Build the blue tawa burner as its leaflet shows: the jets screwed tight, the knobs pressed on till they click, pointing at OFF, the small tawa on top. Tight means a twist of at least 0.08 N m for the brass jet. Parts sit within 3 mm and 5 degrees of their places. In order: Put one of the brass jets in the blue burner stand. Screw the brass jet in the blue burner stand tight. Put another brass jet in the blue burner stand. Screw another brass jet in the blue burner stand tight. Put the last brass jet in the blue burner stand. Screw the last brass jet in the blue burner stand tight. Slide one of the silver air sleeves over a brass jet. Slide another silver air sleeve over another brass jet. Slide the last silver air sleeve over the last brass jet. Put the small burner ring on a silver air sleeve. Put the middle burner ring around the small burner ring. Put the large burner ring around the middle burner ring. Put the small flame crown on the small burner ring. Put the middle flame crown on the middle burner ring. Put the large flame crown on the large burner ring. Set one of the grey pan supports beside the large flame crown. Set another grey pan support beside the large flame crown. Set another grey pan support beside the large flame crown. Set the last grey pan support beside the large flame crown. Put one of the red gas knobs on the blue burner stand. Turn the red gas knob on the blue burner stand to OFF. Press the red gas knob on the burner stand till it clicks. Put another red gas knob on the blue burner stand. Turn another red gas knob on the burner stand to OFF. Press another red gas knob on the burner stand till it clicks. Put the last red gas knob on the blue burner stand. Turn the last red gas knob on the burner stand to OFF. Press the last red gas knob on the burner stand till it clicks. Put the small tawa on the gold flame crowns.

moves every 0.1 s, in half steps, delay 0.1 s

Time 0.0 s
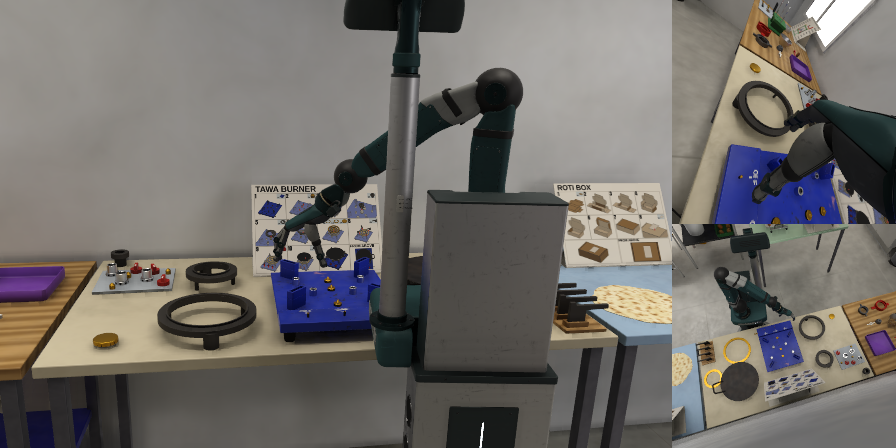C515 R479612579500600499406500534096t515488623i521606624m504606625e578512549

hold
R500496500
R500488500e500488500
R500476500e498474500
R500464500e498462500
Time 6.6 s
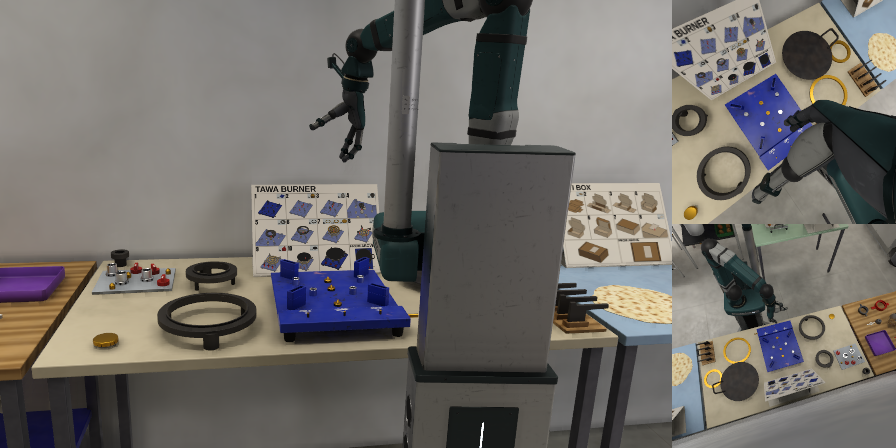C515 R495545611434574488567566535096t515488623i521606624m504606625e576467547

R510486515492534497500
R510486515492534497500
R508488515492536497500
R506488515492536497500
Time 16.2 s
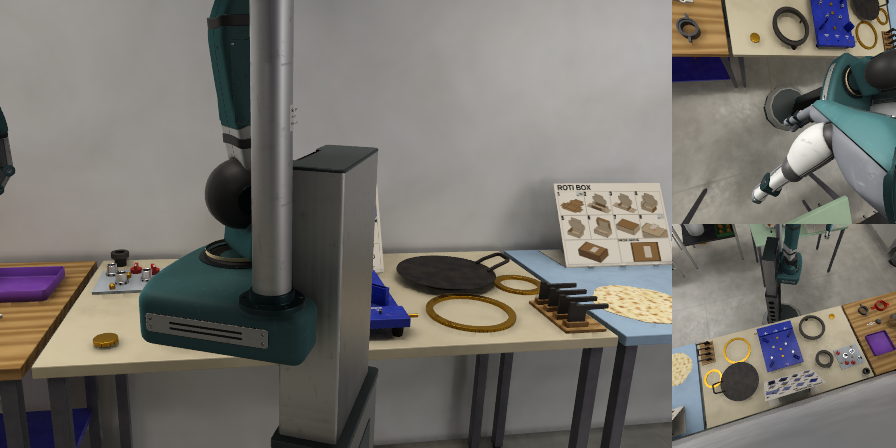C515 R367537442458580457556560558096t515488623i521606624m504606625e453467485

R500500504 B537497412
B537496411
B537496411
B537496414
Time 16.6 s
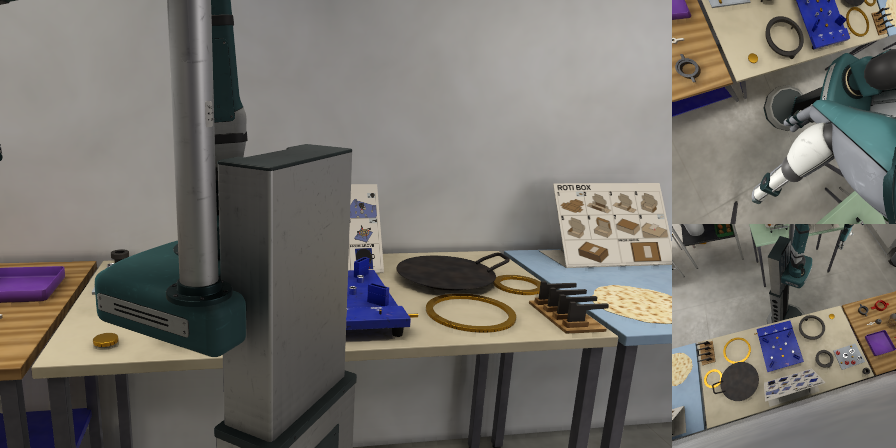C515 R346537477449580469569560541096t515488623i521606624m504606625e441467496

B538496415
R500500500 B537496417
B536496420
B534497424
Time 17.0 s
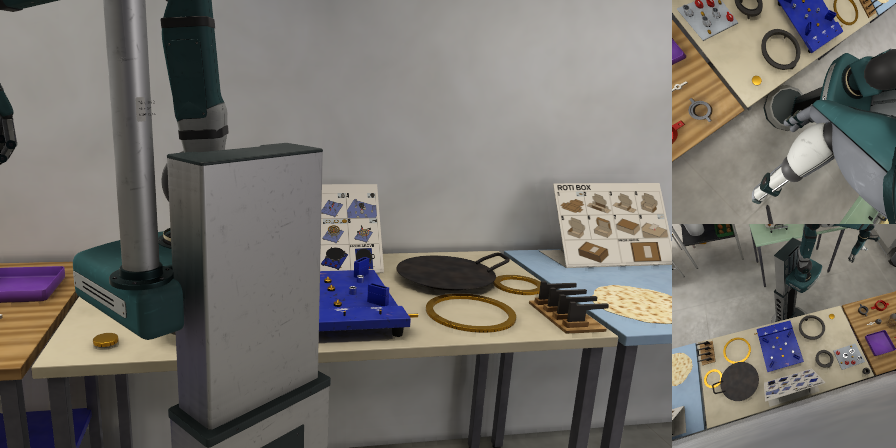C515 R336537511443580481576560525096t515488623i521606624m504606625e433467507

B532497429
B530497432
B528497437
B526498443
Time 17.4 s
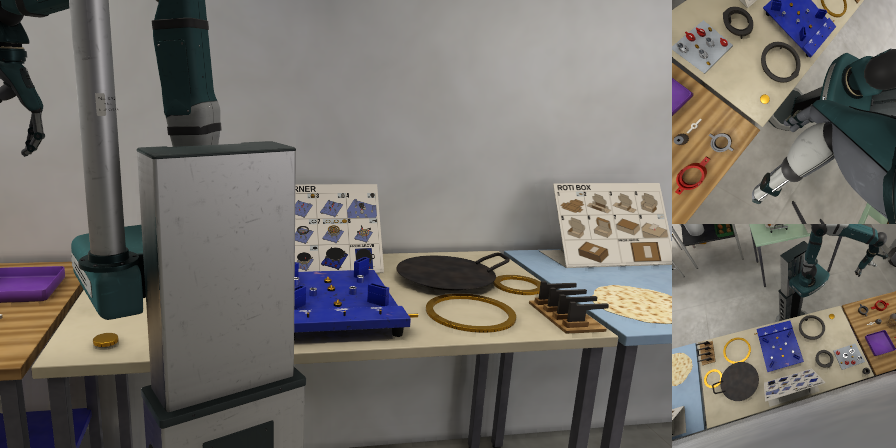C515 R333537550440580496580560506096t515488623i521606624m504606625e427467524

B524498450
B521498454
R500500498 B518498460
B514498468
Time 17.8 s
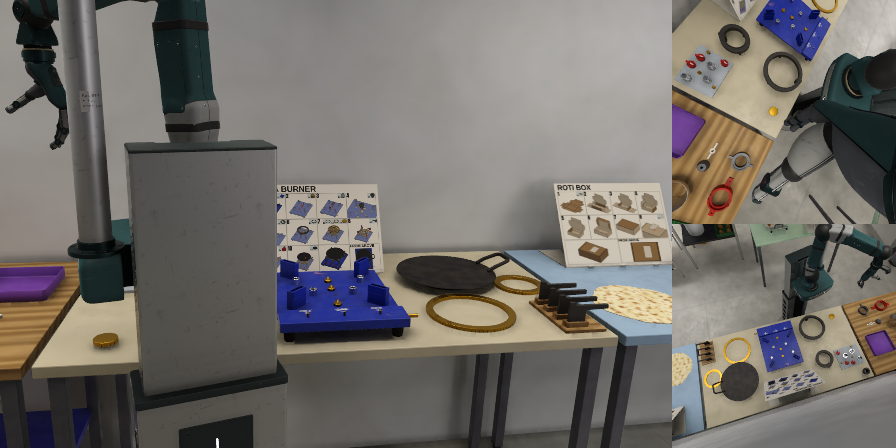C515 R337537574440580505580560493096t515488623i521606624m504606625e425467533

B511499475
B508499482
B505499488
R500500498
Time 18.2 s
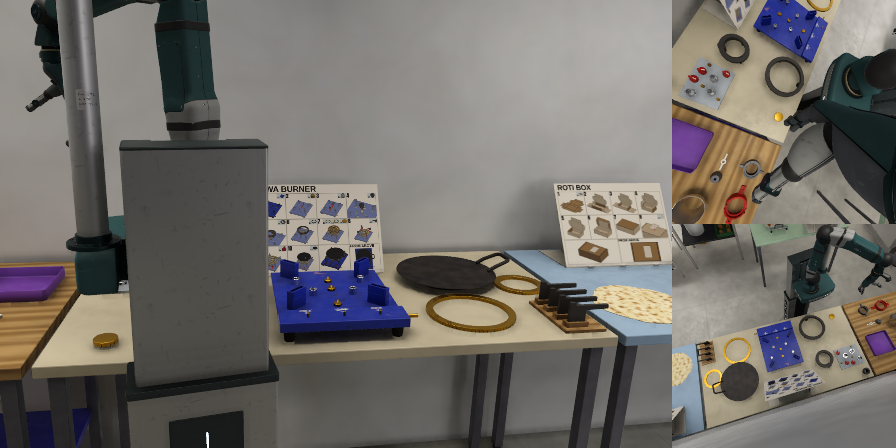C515 R339537584441580508579560489096t515488623i521606624m504606625e425467537

hold
hold
hold
R500500502
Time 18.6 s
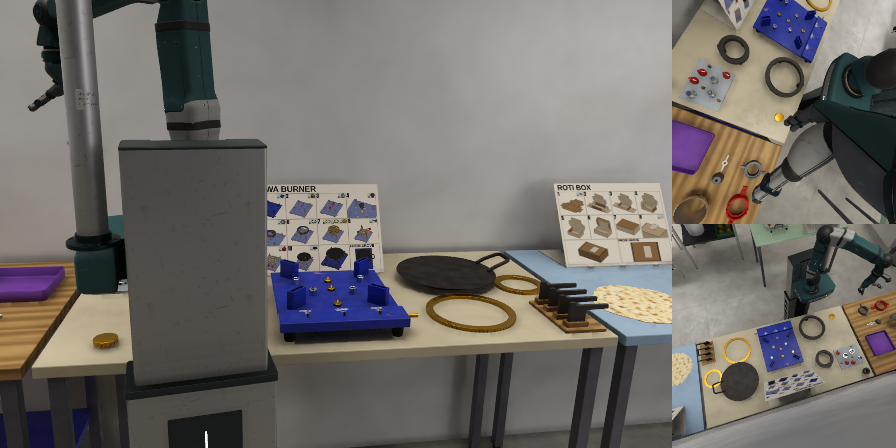C515 R339537584441580509579560488096t515488623i521606624m504606625e425467537

hold
hold
R500502500 B500500500
R500512500e500512500
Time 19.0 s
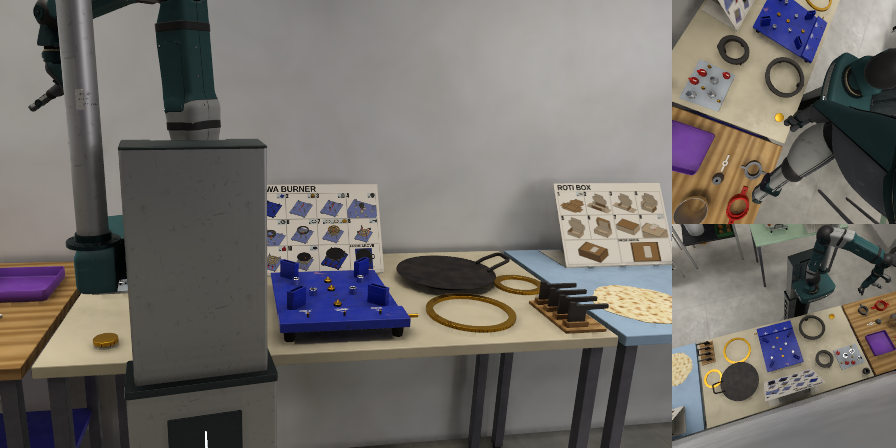C515 R339537585441580509579560488096t515488623i521606624m504606625e425467537

R500528500e500530500
R500542500e500542500
R500552500e500544500
R500552500e500542500
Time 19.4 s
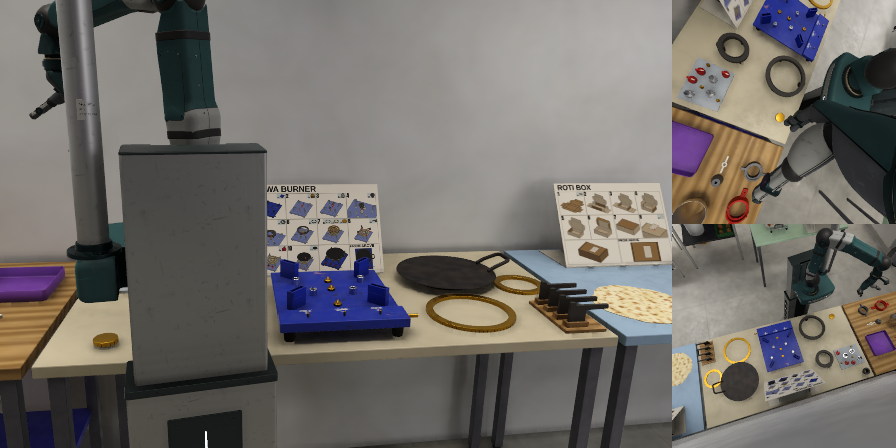C515 R339544585441580509579560488096t515488623i521606624m504606625e424474537

R500544500e500542500
R502538500e500542500
R502528500e502542498
R500514500e502526500
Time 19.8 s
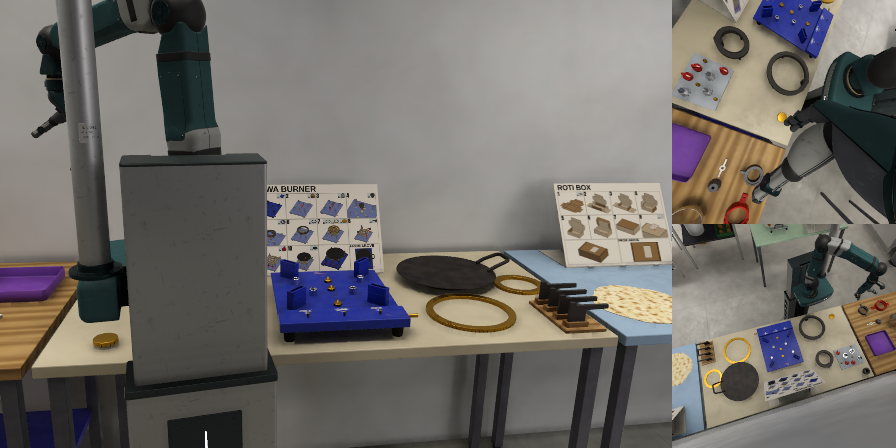C515 R339553585441580509579560488096t515488623i521606624m504606625e424481537

hold
R500500500
hold
hold
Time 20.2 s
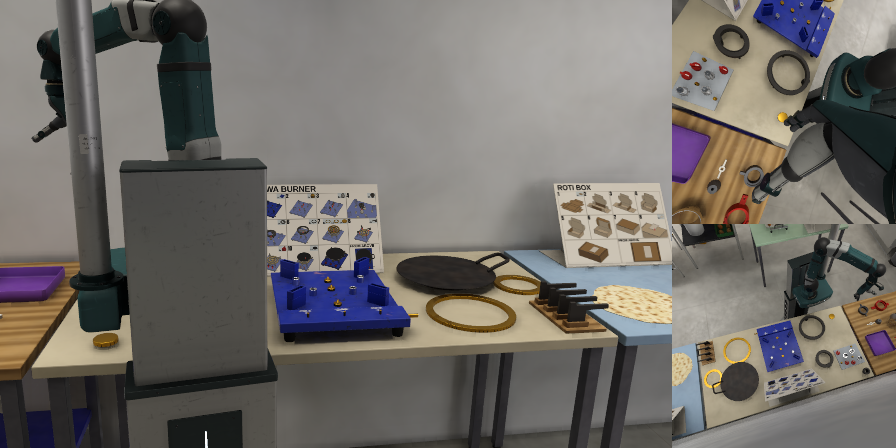C515 R339554585441580509579560488096t515488623i521606624m504606625e425485537

R513528532504486504500
R526556561507472509500
R530568574511466511500
R528566573513464509500
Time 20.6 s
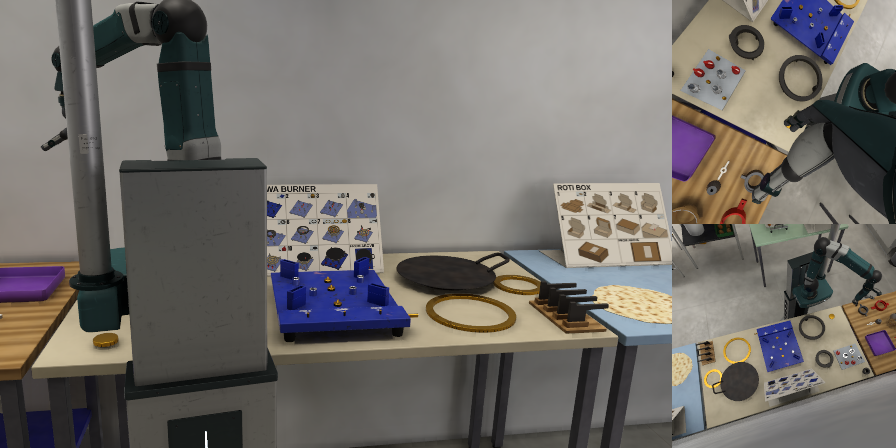C515 R342562593437577503577563500096t515488623i521606624m504606625e425484537

R529564571513464507500
R529562571513466505500
R531562572516466504500
R531560570518466504500
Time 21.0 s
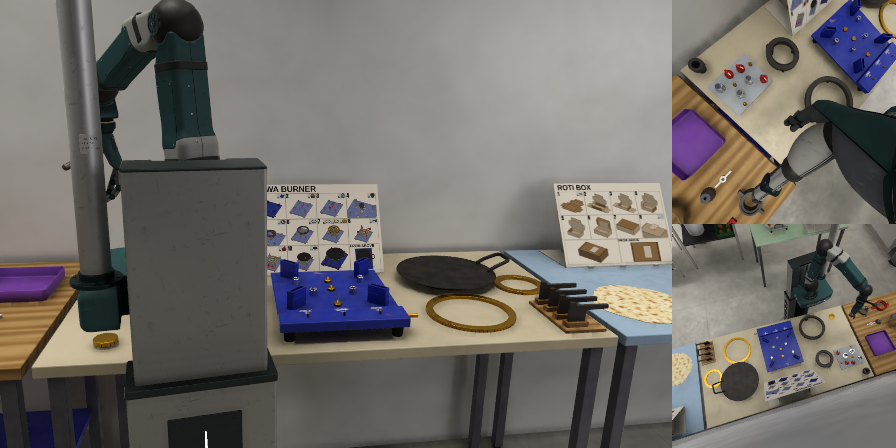C515 R348577609434574492570565529096t515488623i521606624m504606625e421485542

R529558567518466502500
R527556565518468500500
R527554565518468498500
R527552563519466496500
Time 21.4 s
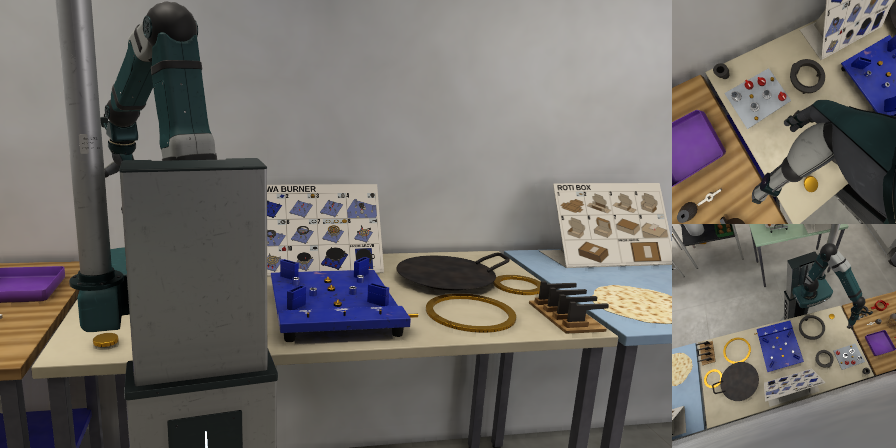C515 R353588620436575486561561551096t515488623i521606624m504606625e417486548

R526552561519466496500
R524552561519468494500
R524550561519468494500
R524548559519468492500
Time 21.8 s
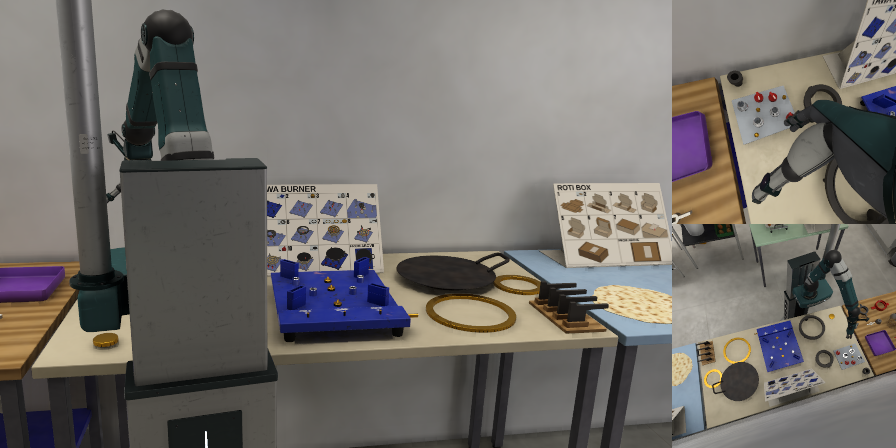C515 R358599632443580480548551572096t515488623i521606624m504606625e413489558

R522546557519468492500
R522548555519468490500
R522546555517470490500
R521546552517470490500
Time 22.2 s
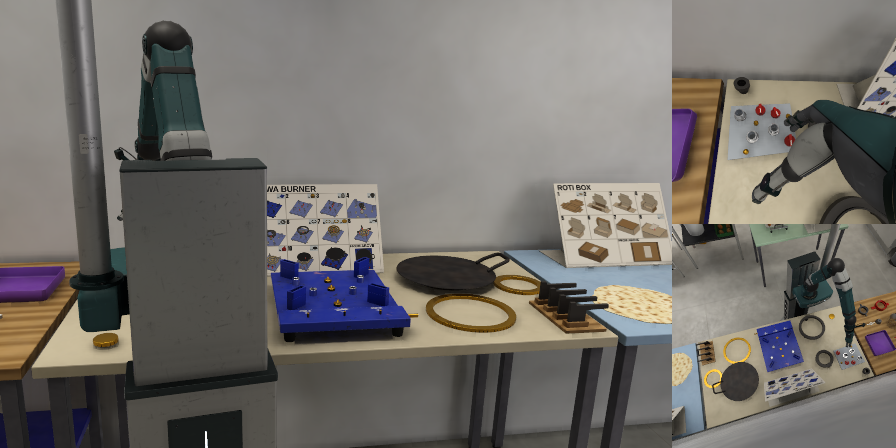C515 R363611645455587479529537588096t515488623i521606624m504606625e409495572

R519544550519468488500
R519544550519468488500
R519544550518470486500
R519544548518470486500
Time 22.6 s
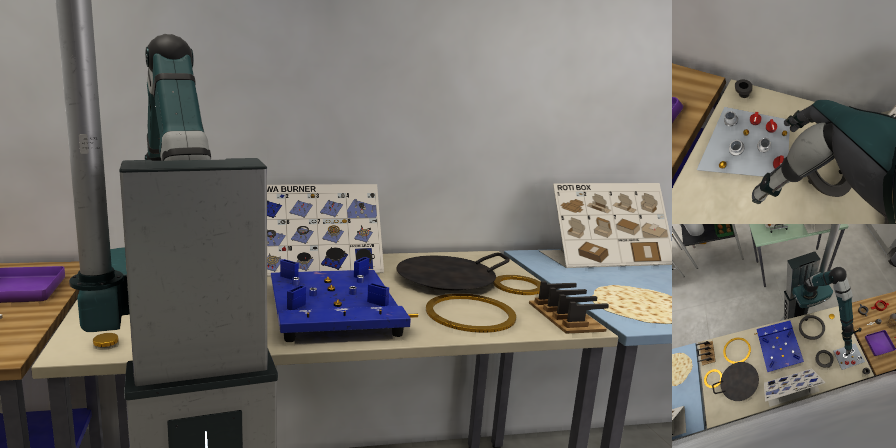C515 R367621656469593481510523597096t515488623i521606624m504606625e407501582

R519542546518470486500
R517542544518472486500
R517542544518472484500
R517542546518470484500
